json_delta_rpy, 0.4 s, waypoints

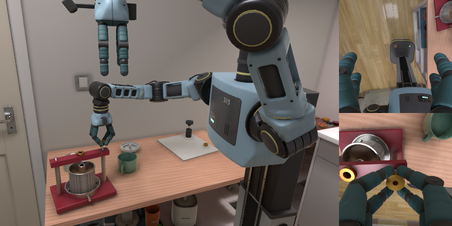R 498 -307 1032, 0 0 -100, -96 -29 0, 3, tips 19 -9 131, 19 10 131, -19 10 130, -19 -11 131. L 457 122 1415, 0 0 -100, 0 -100 0, 112, tips 19 66 131, 19 -66 131, -19 -66 131, -19 66 131. Base. Camera 472 667 1490, -25 -91 -32, -97 24 5

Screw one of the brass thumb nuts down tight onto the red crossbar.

{"right": {"position": {"x": 0.2, "y": -0.6, "z": -18.0}, "rotation": {"roll": 0.1, "pitch": -0.2, "yaw": 0.6}, "grip": 0.00, "thumb": {"thumb_x": 0.0, "thumb_y": 1.9, "thumb_z": 0.0}, "index": {"index_x": 0.0, "index_y": -2.1, "index_z": -1.0}, "middle": {"middle_x": 0.0, "middle_y": -2.0, "middle_z": 0.0}, "ring": {"ring_x": 0.0, "ring_y": 2.3, "ring_z": -1.0}}, "left": {"position": {"x": -0.2, "y": 0.0, "z": 0.0}, "rotation": {"roll": 0.0, "pitch": -0.1, "yaw": 0.0}}}
